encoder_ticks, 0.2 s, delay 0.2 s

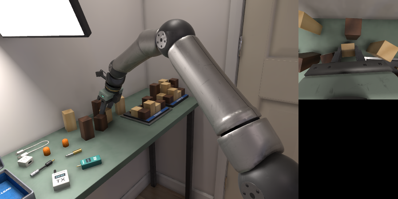R joints 24 46 7 72 11 39 -35, 733 -209 55, 43 5 -90, 13 -99 0, 39. Torso joints 365. Base. Camera 19 384 462, 57 -73 -37, -80 -60 -5
2325,2574,2127,2865,2169,2496,1652,39,365,0,0,2048

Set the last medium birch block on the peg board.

2346,2541,2130,2878,2172,2520,1641,29,365,0,0,2048
